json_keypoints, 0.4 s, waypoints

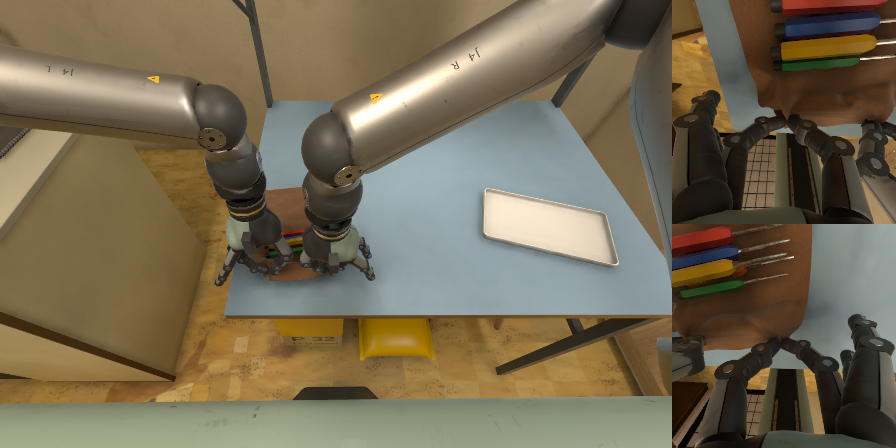R 393 9 49, 4 3 -100, 9 -100 -3, 0, tips 0 -13 145, 23 78 145, 0 3 146, -23 77 146. L 392 130 45, -23 -5 -97, 3 -100 4, 0, tips 0 12 144, 23 -77 145, 0 -4 143, -23 -87 141. Base. Camera 127 0 575, 57 -1 -82, -1 -100 0
{"right": {"points": [388.3, 5.5, 168.6, 391.7, 19.3, 49.0, 393.4, -0.6, 48.4], "thumb": [0.0, -12.9, 145.1], "index": [23.0, 77.9, 145.3], "middle": [0.0, 3.2, 146.2], "ring": [-23.0, 77.3, 145.5]}, "left": {"points": [419.6, 135.5, 161.2, 392.4, 120.0, 44.9, 391.7, 140.0, 44.1], "thumb": [0.0, 12.3, 143.7], "index": [23.0, -77.4, 145.5], "middle": [0.0, -4.1, 142.8], "ring": [-23.0, -87.2, 141.2]}, "base": [0.0, 0.0, 0.000]}

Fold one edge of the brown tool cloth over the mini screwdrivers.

{"right": {"points": [412.7, 7.8, 182.7, 409.1, 21.7, 63.1, 411.3, 1.5, 62.4], "thumb": [0.0, 15.4, 129.4], "index": [23.0, 77.8, 145.4], "middle": [0.0, -33.3, 118.8], "ring": [-23.0, 77.2, 145.6]}, "left": {"points": [436.0, 141.2, 175.8, 405.9, 124.0, 60.5, 404.0, 143.9, 59.8], "thumb": [0.0, -11.6, 130.7], "index": [23.0, -77.3, 145.5], "middle": [0.0, 24.6, 123.9], "ring": [-23.0, -88.2, 140.7]}, "base": [0.0, 0.5, 0.000]}
